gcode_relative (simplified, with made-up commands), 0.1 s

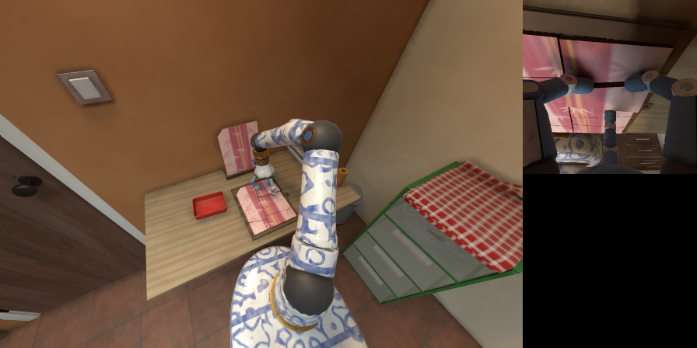R 502 -69 821, -25 -7 -97, -28 -95 14, 52, tips 0 -30 133, 27 13 133, -36 22 147. Base. Camera 16 126 1498, 64 -22 -74, -32 -95 0

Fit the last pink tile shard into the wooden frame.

G91 G1 X2.2 Y-0.5 Z0.4 A0.1 B-0.8 C0.0 S37.5
